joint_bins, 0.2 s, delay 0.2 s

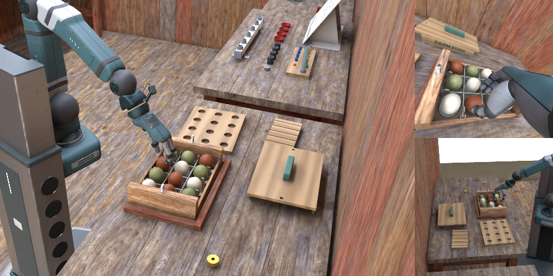R joints 84 -14 136 20 19, 124 -394 82, 20 -3 -98, -17 -99 -1, 42, tips 15 18 124, 22 75 126, 4 75 125. Torso joints 469. Base. Camera -700 -1158 858, 68 50 -54, 62 -78 6

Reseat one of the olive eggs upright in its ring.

132 145 109 130 103 110 128 128 128 128 128 128 128 128 128 128 128 128 128
